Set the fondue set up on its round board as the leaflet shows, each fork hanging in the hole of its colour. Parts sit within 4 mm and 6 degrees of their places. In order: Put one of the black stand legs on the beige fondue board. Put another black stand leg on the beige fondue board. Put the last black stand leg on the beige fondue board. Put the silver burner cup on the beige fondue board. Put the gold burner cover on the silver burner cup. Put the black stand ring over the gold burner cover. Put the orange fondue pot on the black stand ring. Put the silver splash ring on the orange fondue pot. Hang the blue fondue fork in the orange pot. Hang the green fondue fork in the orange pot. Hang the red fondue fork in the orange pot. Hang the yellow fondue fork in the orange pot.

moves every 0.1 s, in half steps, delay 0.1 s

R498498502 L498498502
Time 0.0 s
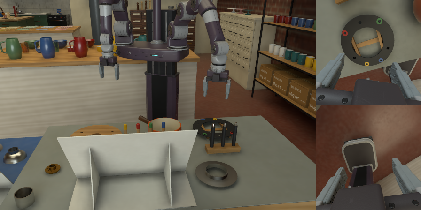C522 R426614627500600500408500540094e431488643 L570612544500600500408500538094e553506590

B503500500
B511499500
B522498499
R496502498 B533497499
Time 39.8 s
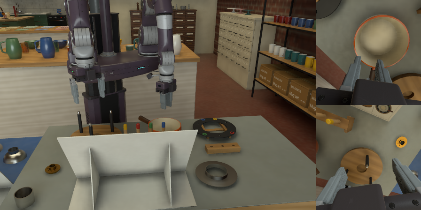C522 R433591481500600500419500441094e423475518 L510621533500600500436500423031e503497553

R470528462500506500500
R455544445500508500500
R445552431498508500500
R441554425498508500500
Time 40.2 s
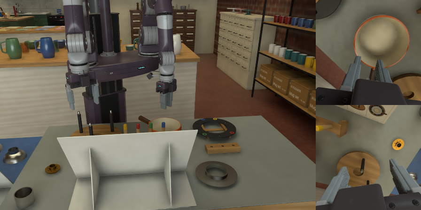C522 R428596474501600501417501444084e421480509 L510621532500600500436500423031e504498553

R441554425498510502500
R441556427498510502500
R441556427496510502500
R441554425496510502500
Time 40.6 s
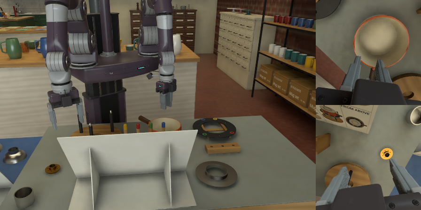C522 R415609458501600501414501449084e415491493 L510621532500600500436500423031e503497553

R441554425498510502500
R441556425498510502500
R443556425496510500500
R443554427496510500500
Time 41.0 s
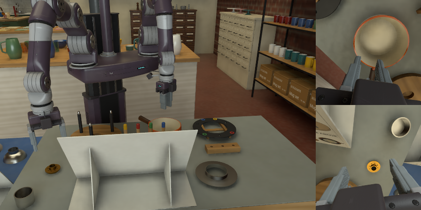C522 R402621441500600501410501456084e407506481 L510621532500600500436500423031e503497553

R441554425498510502500
R441556427498508502500
R447558431496508502500
R463556452496506502500
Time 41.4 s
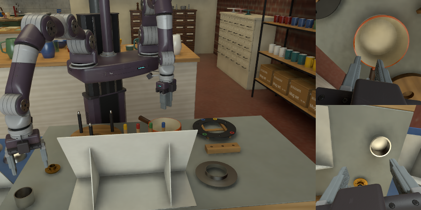C522 R390634426501600502408501462084e400526472 L510621532500600500436500423031e504497553

R482550478
R494528494
hold
R500498500
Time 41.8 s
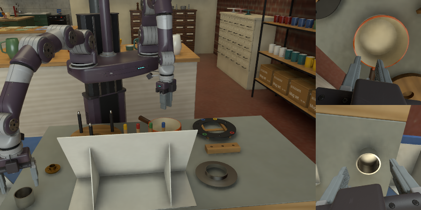C522 R385644419500600501407500464084e397540470 L510621532500600500436500423031e504497553

hold
hold
hold
hold
